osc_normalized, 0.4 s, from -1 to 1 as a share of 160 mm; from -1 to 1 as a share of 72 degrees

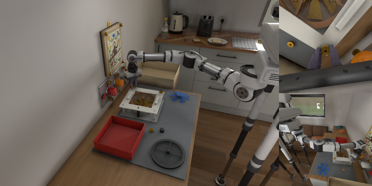R 907 -93 104, 0 0 -100, 62 79 0, 22. Base. Camera 487 916 798, 29 -77 -57, -94 -34 0

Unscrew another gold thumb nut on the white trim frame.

[0.001, 0.001, 0.002, 0.000, 0.000, 0.004, 0.32, 0.000, 0.000, 0.000]
